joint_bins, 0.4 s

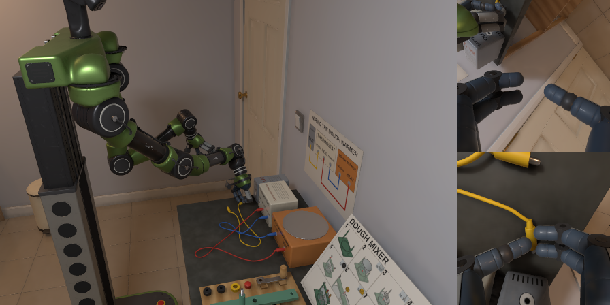R joints -38 38 43 -38 -93 -72, 576 82 866, 0 0 -100, -38 92 0, 3, tips 0 -11 127, 12 9 131, -12 9 131. L joints 11 -9 130 -14 -106 -63, 471 273 1006, 59 -26 -76, -41 72 -56, 23, tips 0 20 129, 12 -20 131, -12 -20 130. Torso joints 710. Base. Camera 238 -1242 1808, 18 87 -45, 98 -21 -1

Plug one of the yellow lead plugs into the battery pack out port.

128 128 129 128 128 128 29 128 120 129 128 135 128 128 135 128 128 128 128 128 128 128 46 128 128 128 128 128 128 128 128 128 128 128 128 128
